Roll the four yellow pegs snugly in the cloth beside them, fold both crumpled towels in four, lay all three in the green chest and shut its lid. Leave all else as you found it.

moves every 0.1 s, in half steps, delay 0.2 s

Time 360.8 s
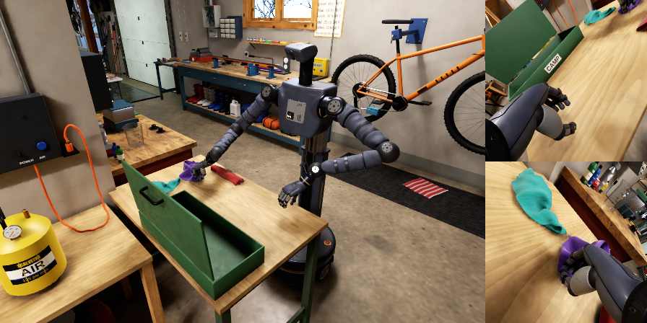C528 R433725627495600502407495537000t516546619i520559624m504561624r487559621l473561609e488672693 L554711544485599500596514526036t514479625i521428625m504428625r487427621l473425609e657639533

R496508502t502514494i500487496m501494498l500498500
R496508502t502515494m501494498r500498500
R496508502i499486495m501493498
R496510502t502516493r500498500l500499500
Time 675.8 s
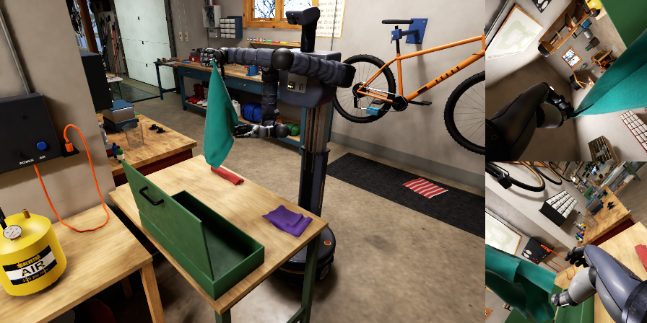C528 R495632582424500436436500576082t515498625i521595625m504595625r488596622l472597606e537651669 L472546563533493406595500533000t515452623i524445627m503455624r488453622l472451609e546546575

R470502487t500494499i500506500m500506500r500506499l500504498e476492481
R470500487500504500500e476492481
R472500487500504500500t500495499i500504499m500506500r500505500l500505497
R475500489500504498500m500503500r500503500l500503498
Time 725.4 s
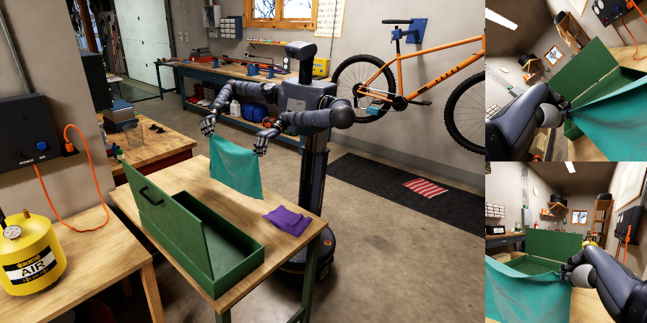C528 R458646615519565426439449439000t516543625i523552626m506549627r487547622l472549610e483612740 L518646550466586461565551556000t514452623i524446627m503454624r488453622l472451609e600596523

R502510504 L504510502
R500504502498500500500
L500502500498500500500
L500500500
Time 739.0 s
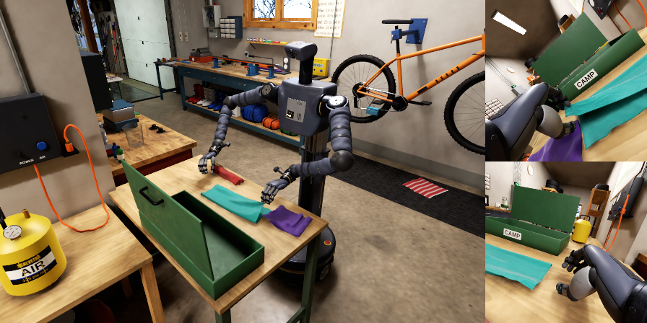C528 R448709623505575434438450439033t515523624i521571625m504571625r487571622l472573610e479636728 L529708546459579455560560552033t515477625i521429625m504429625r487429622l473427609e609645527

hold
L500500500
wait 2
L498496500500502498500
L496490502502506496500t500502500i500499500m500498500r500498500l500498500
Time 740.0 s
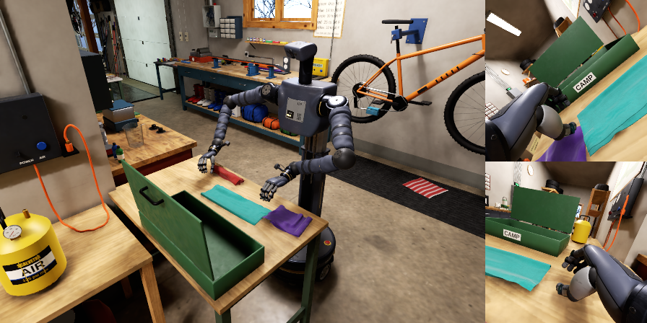C528 R448708622505575434438450439033t514523624i521571625m504571625r487571622l472573610e479636728 L527703548458583462568556547038t515480625i521427626m504426625r487426622l473424609e611640525

L483468510509526491500
L481470510507526489500t501503500i500497500m500497500r500497500l500497500
L481478510507524489500
L479484512509524491500t500503500i500497500m500498500r500497500l500497500
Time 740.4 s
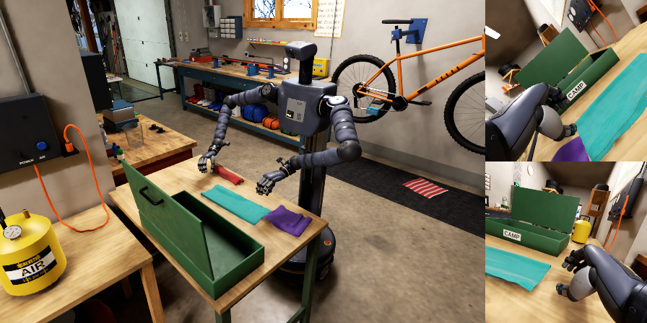C528 R448708622505575434438450439033t514523624i521571625m504571625r487571622l472573610e479636728 L523697551459588475580548536044t515483625i521424626m504423625r487423622l473421610e613629521

L479490512507526491500t500503500m500498500
L477496511503526490500t500503500i500497500m500497500r500497500l500497500e489466495
L475500511501524488500t500503500i500497500m500497500r500497500l500497500e479466496
L473500513501524488500t500503500i500497500m500497500r500497500l500497500e474468499
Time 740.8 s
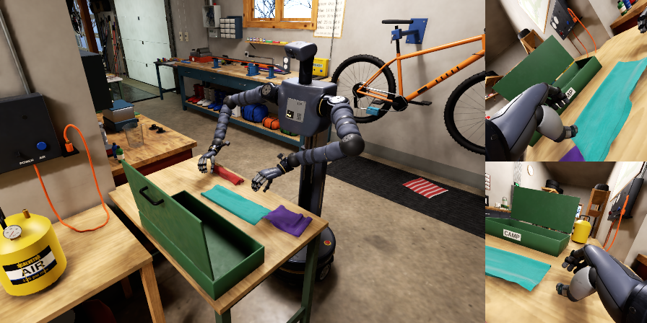C528 R448708622505575434438450439033t514523624i521571625m504571625r487571622l472573610e479636728 L518695554462591486589540522051t515486625i521420626m504420625r487420622l473418610e613622520

L473500515501526490500t500504500i500497500m500497500r500497500l500497500e470468501
L471498513501526490500i500497500m500497500r500497500l500497500
L471500511501524488500t500504500i500496500m500496500r500496500l500497500
L469500511501524488500t500504500l500497500
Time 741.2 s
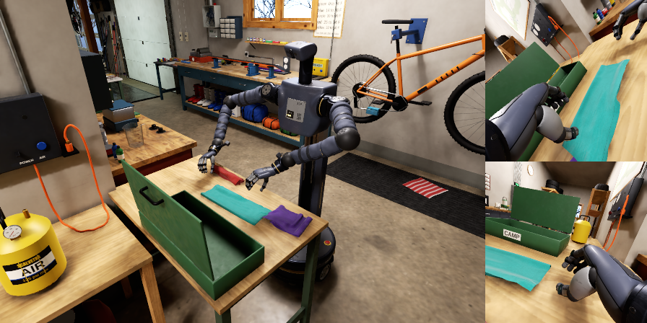C528 R448708623505575434438450439033t514523624i521571625m504571625r487571622l472573610e479636728 L513695556467594492594533506057t515489625i521417626m504417625r487416622l472414610e606615520

L469500513503526490500t500504500i500496500m500496500r500496500l500497499
L468500516503526490500t500504500i499496500m500496500r500496500l500497499
L468502516501524488500t500504500m500496500
L467500514501524488500t500504500i500496500m500496500r500496500l500495498
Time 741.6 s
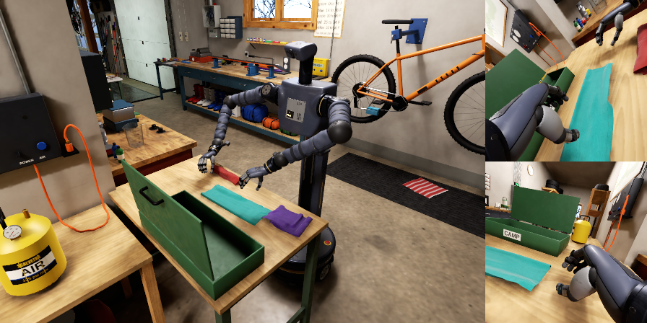C528 R448708622505575434438450439033t514523624i521571625m504571625r487571622l472573610e479636728 L507696560475597499596525489066t515494625i521412626m504412625r487412622l473412609e597608522

L467500514501524490500
L468502516501526490500t500504500i500496500m500496500r500496500l500496498
L470502515501526490500
L468504516499524490500t500503500i500497500m500497500r500497500l499494498
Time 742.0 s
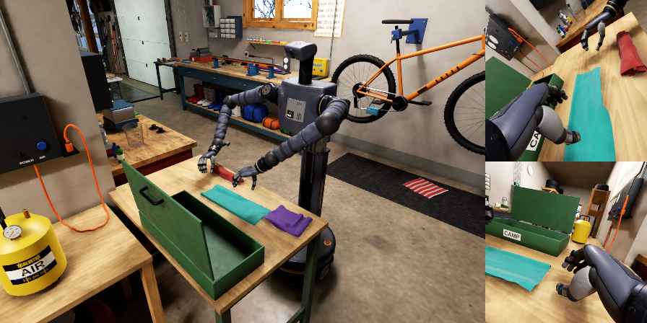C528 R448708623505575434438450439033t514523624i521571625m504571625r487571622l472573610e479636728 L499696563484599504593516468077t515499625i521408626m504407625r487407622l473409608e584600528

L464512518497522490500
L460524522495524492500t500503500i500497500m500497500r500497500l499495498
L458534525495524492500t500502500
L460542524495522492500t500503500i500497500m500497500r500497500l500497499
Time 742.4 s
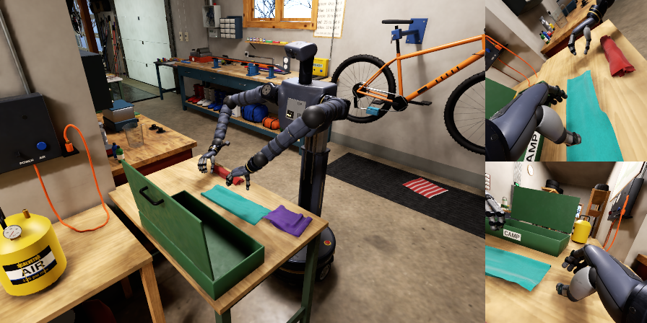C528 R448708623505575434438450439033t514523624i521571625m504571625r487571622l472573610e479636728 L491700568492600504587509451083t515502625i521404626m504404625r487404622l472404606e571598536

L464548522495522492500e452546539
L470552519497522494500l500498499e465560530
Re498498498 L481552512497520494500e476564523
L490550505496516496500e488558515
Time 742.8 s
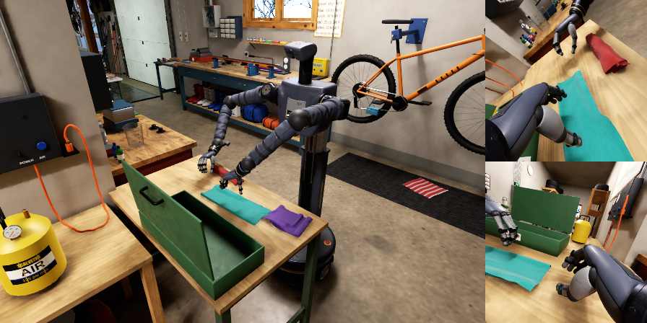C528 R448708623505575434438450439033t514523624i521571625m504571625r487571622l472573610e479636728 L484709572497600502579504439088t515504625i521402626m504402625r487402622l472401605e560608545

L496548502498508498500e497554508
L498544498e502552504
L502534500e506542499
L502520500
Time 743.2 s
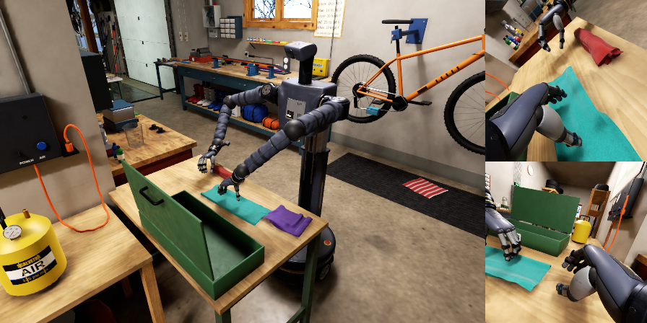C528 R448708623505575434438450439033t514523624i521571625m504571625r487571622l472573610e479636728 L483721572500600501574501433088t515505625i521402626m504402625r487402622l472401605e558620548

L500508500
hold
L500500500
hold
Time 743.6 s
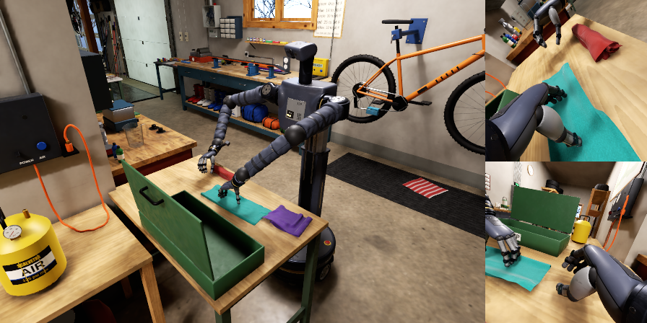C528 R448708623505575434438450439033t514523624i521571625m504571625r487571622l472573610e479636728 L483723572499600501575501433088t515505625i521402626m504402625r487402622l472401605e559623548

hold
L502502500
L500506500
L500510500
L500512500
L500510500
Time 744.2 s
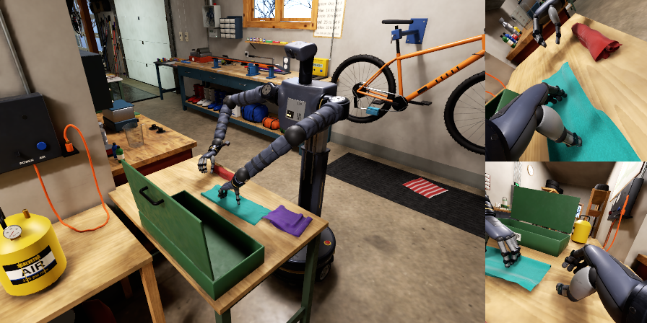C528 R448708623505575434438450439033t514523624i521571625m504571625r487571622l472573610e479636728 L483724572499600501575501433088t515505625i521402626m504402625r487402622l472401605e559624548

L502510500m500499500
L502512500
Lt501500500
hold
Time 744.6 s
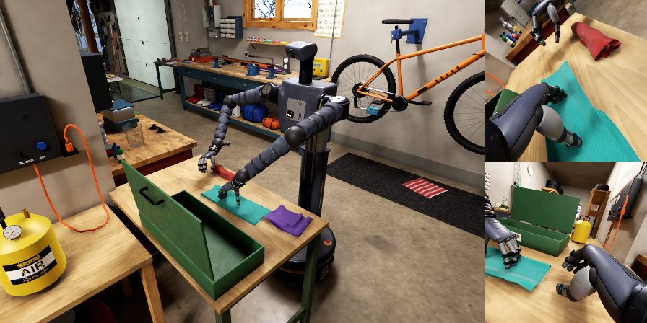C528 R448708623505575434439450439033t514523624i521571625m504571625r487571622l472573610e479636728 L483724573499600500575501434088t515505624i521402626m504402625r487402622l472401605e559625548

Lm500498500
L502510500t501499500
Li500499500
Lt500495501i500501500m500502500r500506500l500505502
Lt501483502i500508501m500505500
L502510500t501472502i500514502m500509501l500504502
Lt501467500i499515501m500509500l500502501
Lt501472498i499512500m500507500r500502500l500502501
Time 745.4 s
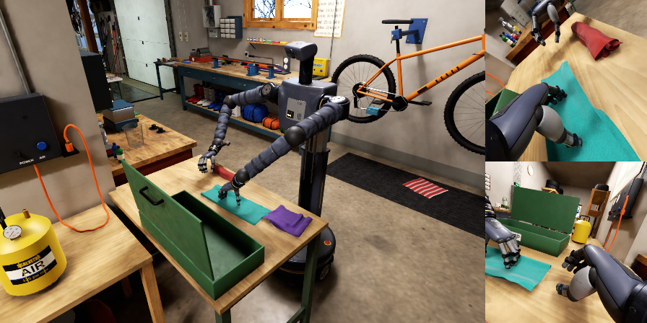C528 R448708623505575434439450439033t514523624i521571625m504571625r487571622l472573610e479636728 L483724572499600500575501434077t515498625i521408627m504406625r487407622l472405607e559625548

Lt502479497i500509499m500506499r500504500l500504501
L500512502t502479494i500516497m500514499r500510500l500509502
Lt501491497i500513498m500513499r500516500l500515501
Lt500498499i500509499m500509500r500512500
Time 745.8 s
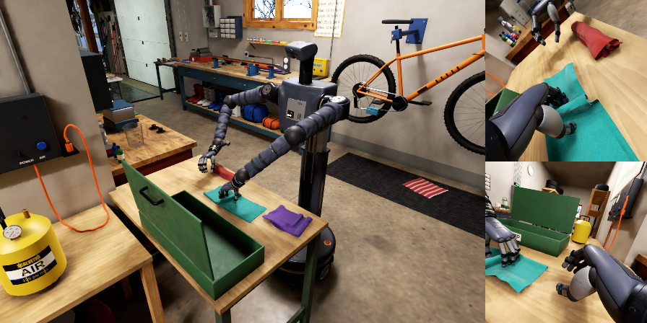C528 R448708623505575434439450439033t514523624i521571625m504571625r487571622l472573610e479636728 L483724572499600500575501434041t516472624i520418626m504415625r487410622l473409608e559625548

Lt499512502i501498500m500499500r500503500l500503500
Lt499522503i501491501m500492501r500494500l500493500
Lt499522502i501490501m500491501r500492499l501494500
Lt499521502i500489501m500492501l500495500
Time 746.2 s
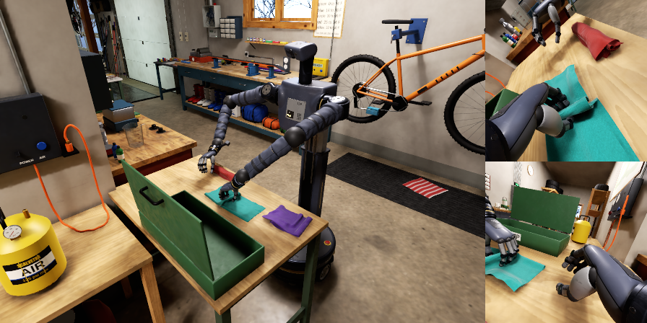C528 R448708623505575434439450439033t514523624i521571625m504571625r487571622l472573610e479636728 L483725572499600501575502434034t516473623i521425625m504423624r487421622l472419610e559625548

Lt500518501i500492500m500495501
Lt500515500
Lm500498500
Lt500497500i500503500m500503500r500503500l500503500
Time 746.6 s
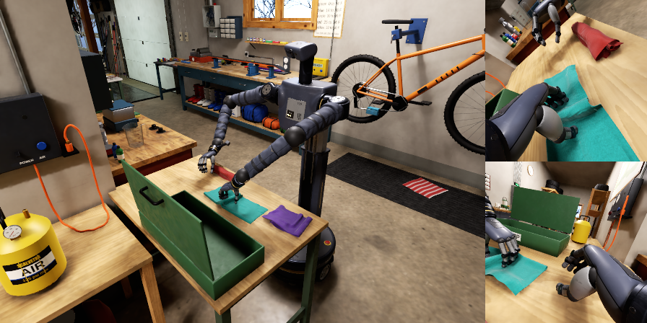C528 R448708623505575434438450439033t514523624i521571625m504571625r487571622l472573610e479636728 L483724573499600501575501434063t515492624i521414626m504415625r487415621l472414610e559625548

R500500498 L504510500t500494500i500504500m500504500
L502512500i500505500
L502512500t501493500i500504500
hold
